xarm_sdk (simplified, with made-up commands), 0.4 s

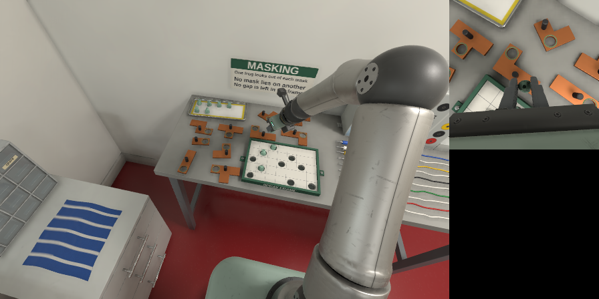R 640 109 70, 37 31 -87, 65 -76 0, 21. Camera 6 166 704, 60 13 -79, 22 -98 0
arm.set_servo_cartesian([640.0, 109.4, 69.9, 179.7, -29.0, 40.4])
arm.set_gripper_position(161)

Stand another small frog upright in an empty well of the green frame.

arm.set_servo_cartesian([572.6, 42.4, 66.9, 179.9, -28.8, 40.3])
arm.set_gripper_position(123)
